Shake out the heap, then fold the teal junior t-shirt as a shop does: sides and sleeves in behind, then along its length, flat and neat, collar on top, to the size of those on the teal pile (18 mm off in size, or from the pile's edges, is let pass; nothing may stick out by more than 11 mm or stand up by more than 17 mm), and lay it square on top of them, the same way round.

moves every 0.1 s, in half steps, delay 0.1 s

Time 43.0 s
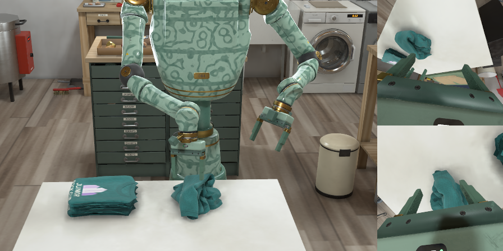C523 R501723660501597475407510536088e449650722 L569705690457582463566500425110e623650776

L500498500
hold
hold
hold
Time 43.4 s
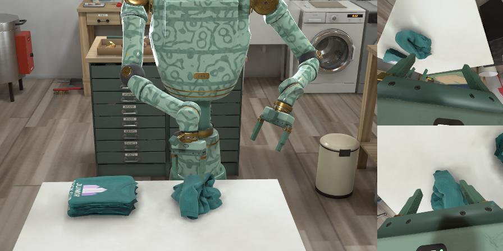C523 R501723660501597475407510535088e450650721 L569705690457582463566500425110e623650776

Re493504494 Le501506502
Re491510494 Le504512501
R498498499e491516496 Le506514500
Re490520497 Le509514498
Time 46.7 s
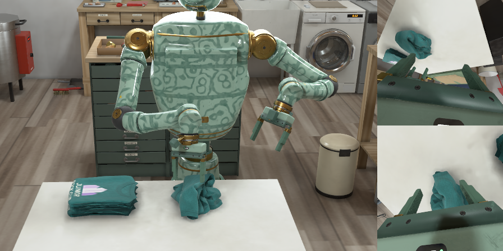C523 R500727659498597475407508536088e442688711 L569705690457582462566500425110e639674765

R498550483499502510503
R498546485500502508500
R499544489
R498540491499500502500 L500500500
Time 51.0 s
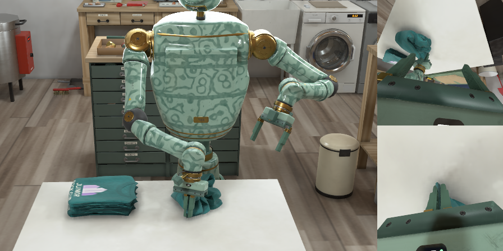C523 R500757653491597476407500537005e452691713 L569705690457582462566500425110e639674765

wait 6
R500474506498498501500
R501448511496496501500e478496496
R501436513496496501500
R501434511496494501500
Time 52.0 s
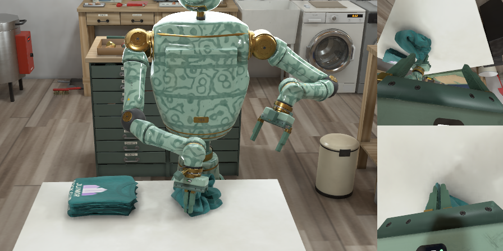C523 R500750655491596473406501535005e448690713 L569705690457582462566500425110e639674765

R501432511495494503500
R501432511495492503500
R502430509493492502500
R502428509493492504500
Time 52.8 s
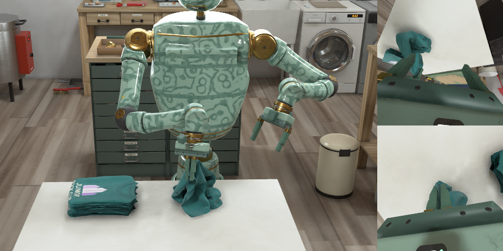C523 R501722659491593464403500524005e444688710 L569705690457582462566500425110e639674765

R505422505487488501500
R505420505487486501500
R507416506485484500500e491470473
R505414505485484500500e479448460
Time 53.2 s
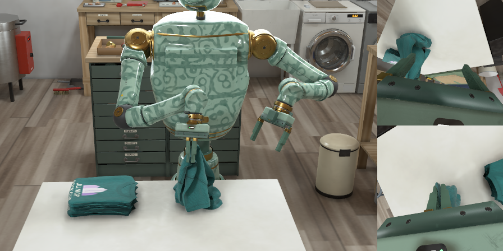C523 R502703660495588454401502513005e443683706 L569705690457582462566500425110e639674765

R505414505484482500500e471428451
R505414503484482500500e467416452
R505414503484482500500e470412457
R505412503484482500500e474412464
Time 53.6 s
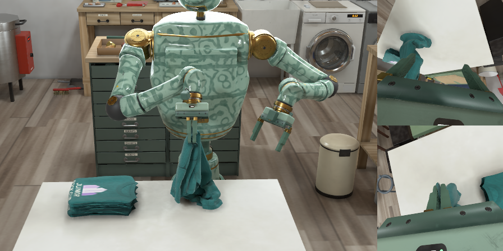C523 R503687661501583444400502502005e438671699 L569705690457582462566500425110e639674765

R505414503484482500500
R505416503484482500500
R506418502485482502500
R506420500484482500500
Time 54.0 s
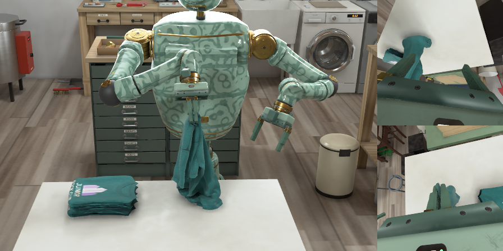C523 R505669662509575435401502488005e434656693 L569705690457582462566500425110e639674765

R506422500484484498500e498476493
R504422499485486496500e502482494
R504424499483486494500e499484496
R507426498483486494500e501486496
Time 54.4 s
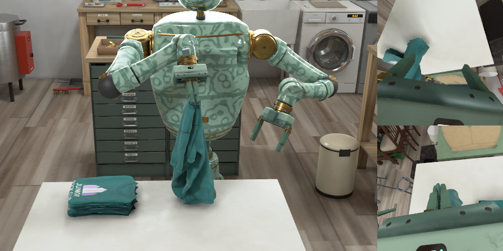C523 R506653661517567428403500477005e434650691 L569705690457582462566500425110e639674765

R507426498483486494500
R506426500484486492500
R506426502484486492500
R504428501485486494500e505490497
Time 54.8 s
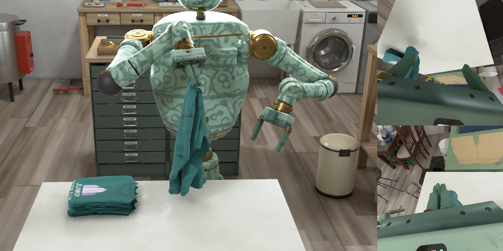C523 R507637661528557423406502467005e434646690 L569705690457582462566500425110e639674765

R504430501485486494500e511492497
R506430500485488494500e512496495
R506432500483488494500
R506432502483486494500
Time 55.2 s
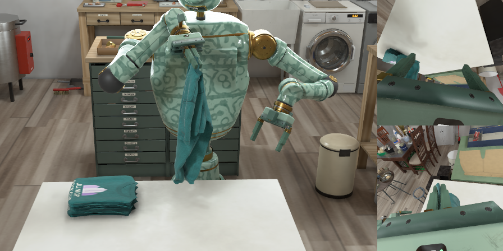C523 R508622661538547420410501457005e436644690 L569705690457582463566500425110e639674765

R504432501483486494500
R502436501485488494500
R502460501491492496500
hold
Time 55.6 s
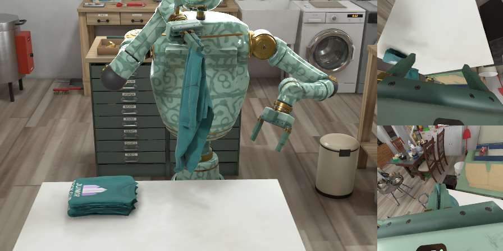C523 R509607661548535419414499449005e438641689 L569705690457582462566500425110e639674765

hold
R499500502
hold
hold
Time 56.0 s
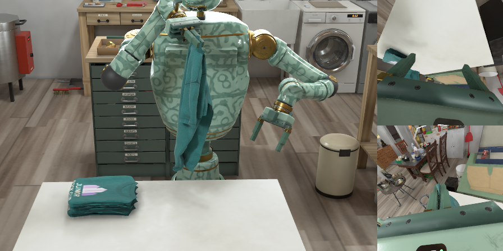C523 R509606661549534420415500448005e438642689 L569705690457582462566500425110e639674765

hold
hold
hold
hold
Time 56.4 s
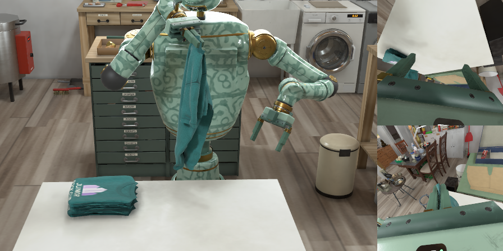C523 R509606661549534420415499448005e438641689 L569705690457582462566500425110e639674765

hold
hold
hold
hold
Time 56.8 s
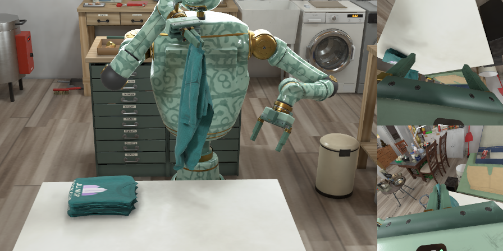C523 R509606661549534420415499448005e438641689 L569705690457582462566500425110e639674765

hold
hold
hold
hold
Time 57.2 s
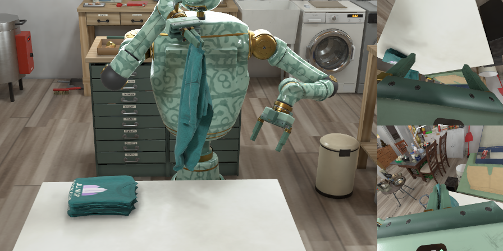C523 R509606661549534420415500448005e438641689 L569705690457582462566500425110e639674765

hold
hold
hold
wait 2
R500440500e510450494 L502490499497500503500
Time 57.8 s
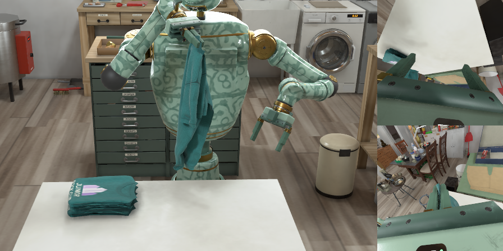C523 R509606661549534420415500448005e438641689 L569705690457582462566500425110e639674765

R499410498e514424493 L505480497496504507500
R500526500e480516505 L507474496494506509500
R498670499e418608528 L507474496493506511500
R496582499e431524517 L504472493493506511500
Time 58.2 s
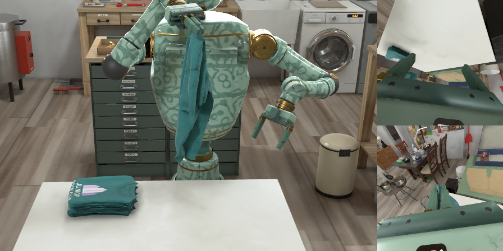C523 R509601660549535420415499448005e438636688 L570702689452579461564501423110e640672766

R496374501e495364497 L504468491493506511500
R504366507e517376492 L512466495493506513500
R506562508500500500500e482544508 L516466496492508514500
R499658498e455614515 L508466492492508514500
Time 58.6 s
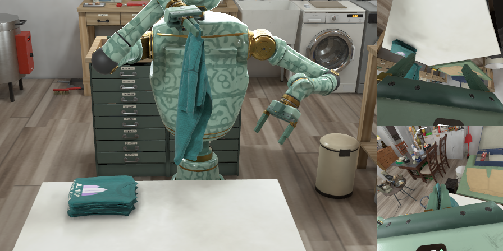C523 R509597660549535420415499448005e431626690 L572695688444573460560502420110e642669769

R491500496 L503464488492508514500
R498338501 L508460492492508514500
R507446512e509452498 L517458496490508516500
R506648508e477624509 L516460496490508516500
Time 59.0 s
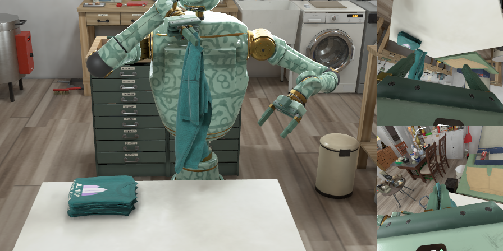C523 R508599659549534420414500448005e428625691 L573687686435564460555503416110e643668771

R493602494e485588502 L507460489492510514500
R491388494e517410496 L505458487492510514500
R502366507e524386494 L514458493490508516500
R509556515e491546504 L517460498490508516500
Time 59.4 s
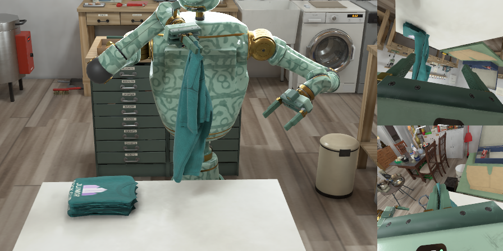C523 R508604658549534419414500448005e428630691 L576679684425554461549504413110e642669772

R499674502e475648510 L512462495492508514500
R491568494e493554504 L505460487492508514500
R498434499 L509458490490510516500
R506418510 L515460498490510516500
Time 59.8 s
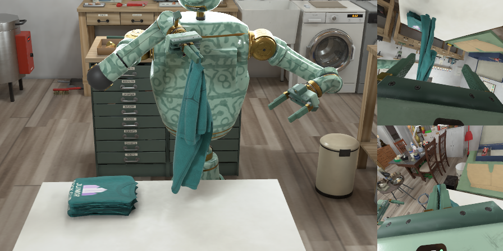C523 R508613659549533419414500448005e427635691 L579669682417541462542502409110e641671770

L515464498492508514500
L508466494493506513500
R495502497 L506468493493506511500
L507472496495506511500
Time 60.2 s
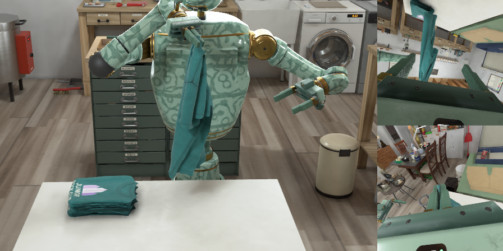C523 R509606660549534420414500448005e427632691 L582662682411529465536501407110e641672767

L509478498496504509500
L504488499
hold
hold
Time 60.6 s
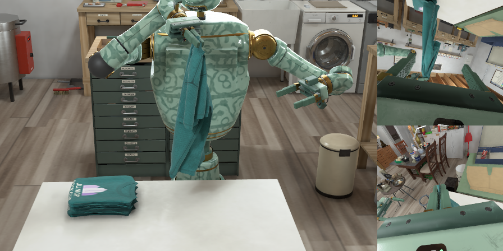C523 R509606661549534419414500448005e427631691 L583658681409524467534500406110e641672766

hold
hold
hold
hold
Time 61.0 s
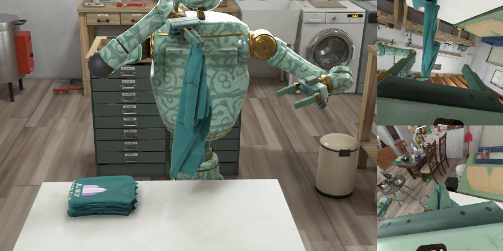C523 R509606660549534420415500448005e427632691 L583658681409524467534500406110e641672766

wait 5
L499498502
hold
hold
hold
hold
R499498504500494500500 L496506499500502500500
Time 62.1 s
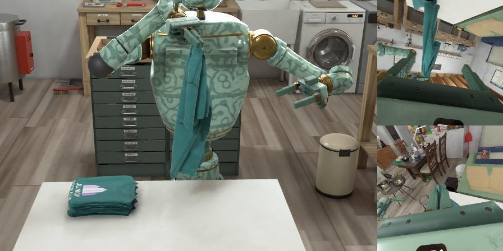C523 R509606660549534420415500448005e427632691 L583658681409524467534500406110e641672766

R500496506500488500500 L492514498
R500496506500484500500 L490518497501502498500
R500496508500482500500 L490520497
R499496510500480500500 L490522497501502498500
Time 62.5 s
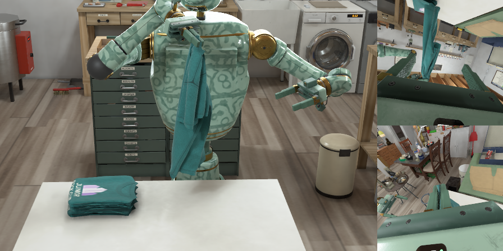C523 R509606661555534424419499441005e426634692 L582661680409525468533500406110e640674765

R499494512501478498500 L488524497501502498500
R499494512501476498500 L487526495501502496500
R499494512500474500500 L487528495501502496500
R499494512500474500500 L487530495501502498500
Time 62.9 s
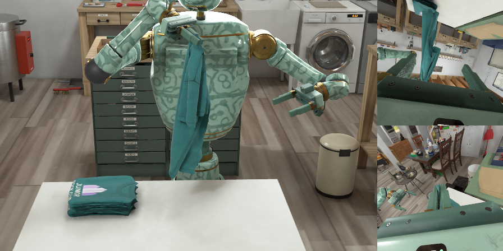C523 R509605663566534433428500430005e424638693 L580666679409526470532500405110e639675764

R498494514500474500500 L486530496501504498500
R498494514501472498500 L487530495
R498494514501470498500e503522503 L485532494501502496500
R498492516500470500500e504520501 L483534494501502496500
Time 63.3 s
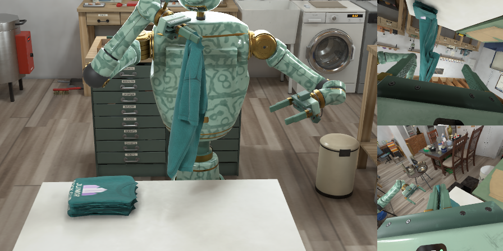C523 R509604666577534447443500418005e422642694 L577672678408528472529500404110e636678762

R497492518500470500500 L485534496501504496500
R497494518500470500500 L485534496
R498494516500470500500 L485534494501502498500
R496492515500470500500 L483534494501502498500
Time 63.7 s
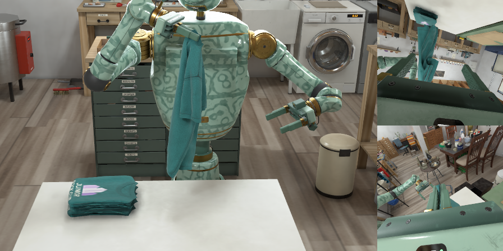C523 R508603670588534467465500406005e423645694 L573680677408530474527500404110e633682760

R495492517500470500500 L485534494501504496500
R495494517501470498500 L485534494501504496500
R495494517501470498500 L485534494501502496500
R495494517500470500500 L485534496501502496500
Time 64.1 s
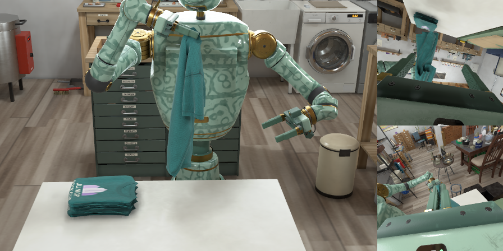C523 R508602673593534487487500401005e424646693 L569688675408532477525500403110e630685758

R495492517499472502500 L485534496
R495494517500472500500 L485532494501502498500
R494494515500472500500 L485530494501504498500
R492494514500474500500e516496494 L487528495501504496500
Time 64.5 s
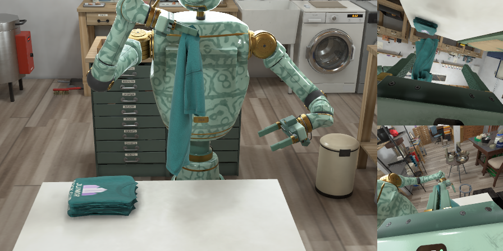C523 R507600676594534505505500400005e426644693 L566694674408534478523500403110e628687757

R494494515500476500500 L487528495
R496496515500476500500 L488526497501502498500
R495494513498478499500 L488524497501502498500
R495496511500480500500 L488522497501502498500
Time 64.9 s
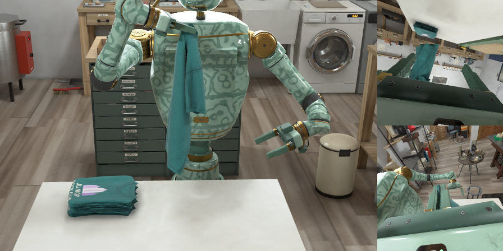C523 R505600679591534522523500403005e429643691 L563700673409535481521500402110e625689755

R495496511500482500500 L490522497501502498500
R496496509500484500500 L492520498
R496496509500486500500 L493516496501500498500
R497498505500490500500 L494508498
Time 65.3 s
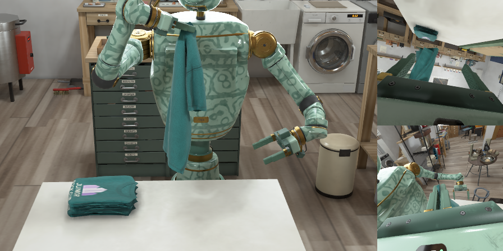C523 R504599681587534535537500407005e431640690 L561706672409537482520500402110e622691753

hold
hold
R501498502
hold
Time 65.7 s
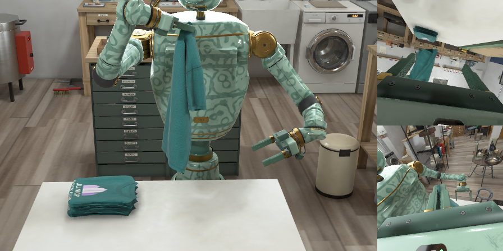C523 R504599681586534538540500408005e431640690 L561706672409537482520500402110e622691753

hold
R499500502
R499500504
hold
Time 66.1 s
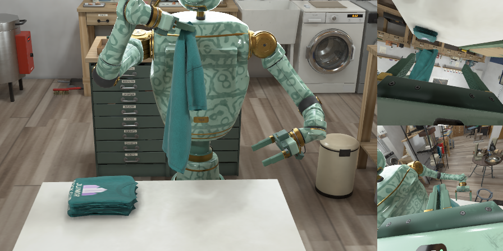C523 R504599681586534538540500408005e431640690 L561706672409537482520500402110e622691753

R499498502
hold
hold
hold
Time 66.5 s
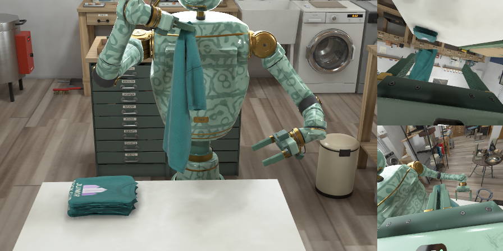C523 R504599682586534538540500408005e431640690 L561706672409537482520500402110e622691753

hold
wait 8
R501494502 L494498500499502504496
R501490504 L485496500498502508492
R500488506 L477496500497502510500
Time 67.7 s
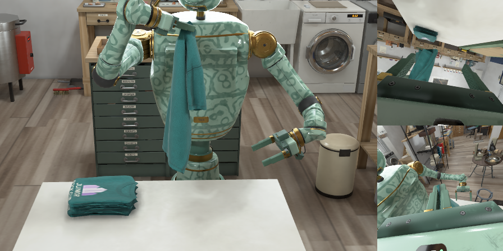C523 R504598682586534538540500408005e431640690 L560706672408536482519500402106e622692753

R500486508 L475496502499502510496
R502482509 L472494503499502512500
R502482509 L470494503498502514497
R502480509 L468494502498502514500
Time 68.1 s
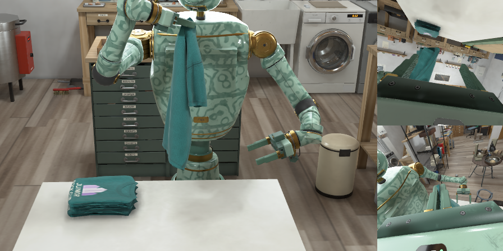C523 R504595683586534538540500408005e431637690 L555705672406529483518501402098e618694753

R502480509 L467492502498502514496
R502478509 L465492501498502516500
R501478511 L465492501497502518496
R501478511 L465492501497504518500
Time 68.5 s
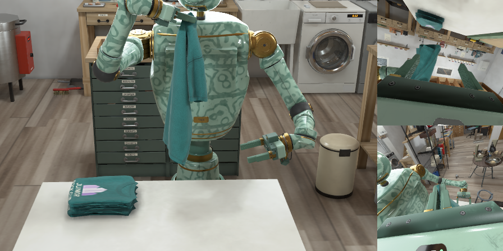C523 R505591684586534538540500408005e432634690 L548704672403518485516501401091e613698752

R501478511 L462492503497504518496
R504476509 L462492503497502518500
R504478509e511484497 L462492503497502518496
R501478511e516486496 L463492501497502518500
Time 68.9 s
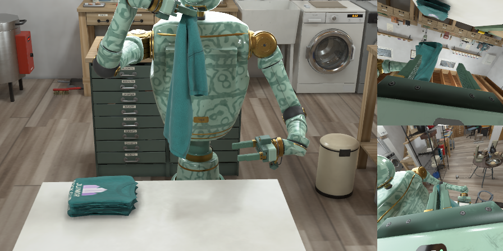C523 R505587686586534538540500408005e432630690 L540703672401505487513502401083e606701751

R502478509e513486497 L463492501497504518496
R502478509e511486499 L462492503497504518500
R502480509e506486500 L462492503497502518496
R502480509e506484500 L464492503498502516500
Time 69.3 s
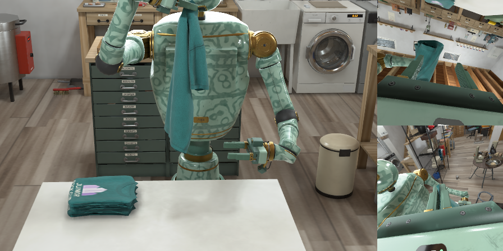C523 R506582688586534538540500408005e435628689 L532701672401491489510501401075e598704750

R502482509499500502500e508486500 L465492501498502516497
R502484509e511486499 L467492502498504516500
R502484509e511488499 L468492502498504516496
R500486506e511492499 L470494503498502514500
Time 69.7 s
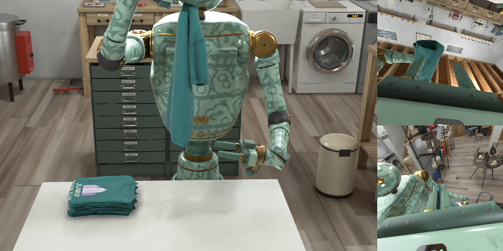C523 R506579689586535538540500408005e436624689 L525699673403479492508501400068e591706749

R501488504 L473492501496502514496
R501492504 L475494502497502512500
L475494502499502512496
L479496503499502510500
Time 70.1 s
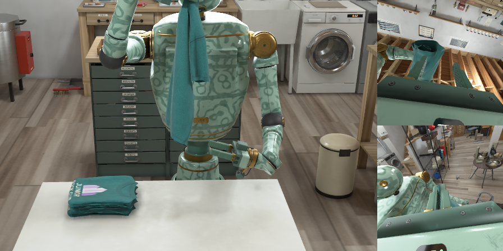C523 R507576690586535537540500408005e438623689 L518698673405468494506500400056e583707747

L483496502500502508500
L489498501498500506500
hold
L500500500500500500500
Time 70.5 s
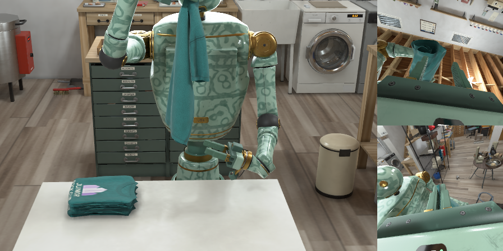C523 R507576690586534537540500408005e438623689 L515697673407463495505500400056e580707746

L502498501
hold
hold
hold
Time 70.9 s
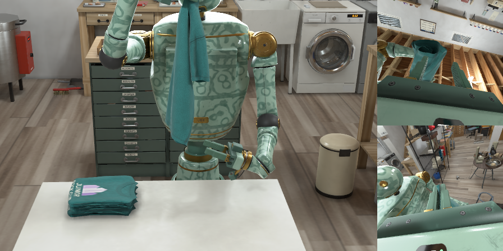C523 R507576690586534537540500408005e438623689 L515697673407463495505500400056e580707746

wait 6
L489494493500508500497
L481490487500516500494
L478488482500520500500
L477490484500518500497e476478450
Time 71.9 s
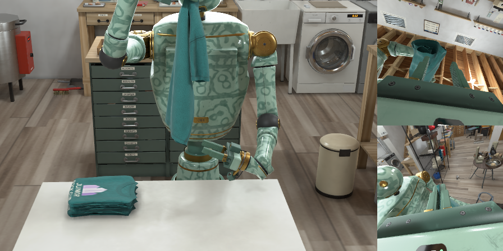C523 R507576690586534537540500408005e438623689 L512696671407463504496500400050e579704739

L476488488500516500500e471480460
L475488492500512500497e474482466
L475488493500508500500e477486476
L474488495500506500500
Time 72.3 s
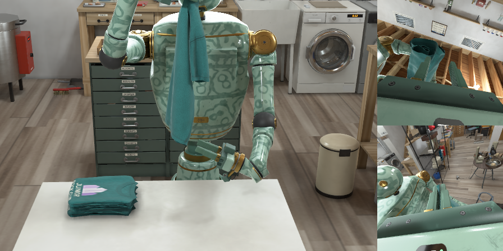C523 R507576690586534537540500408005e438623689 L507694668408462512487500401044e575701732

L474488497
L473488501
L475488502
L475488502
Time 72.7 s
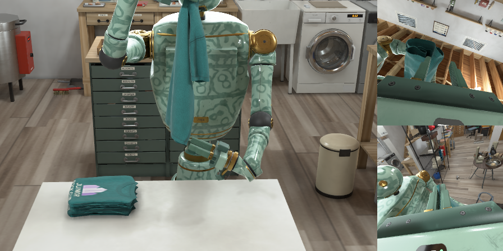C523 R507576690586534538540500408005e438623689 L502692668408462514485500401044e571700730

L474488504
L472488505
L473490508
L475490510
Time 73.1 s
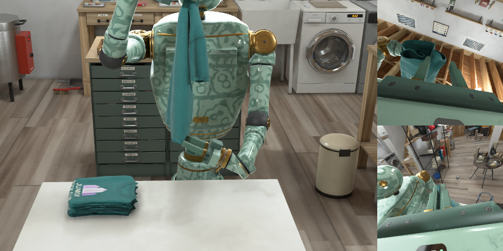C523 R507576690586534538540500408005e438623689 L496689669408462514485500401044e568700730

L483492508
hold
hold
hold
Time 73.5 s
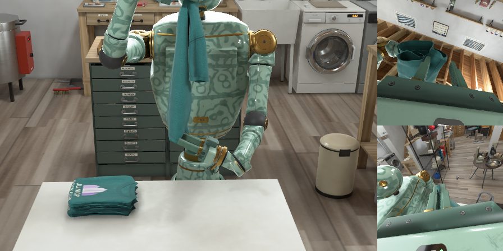C523 R507576690586534537540500408005e438623689 L493688670408462514485500401044e566700731

hold
L500500506500500500489
L499498510500500500478
L499498512
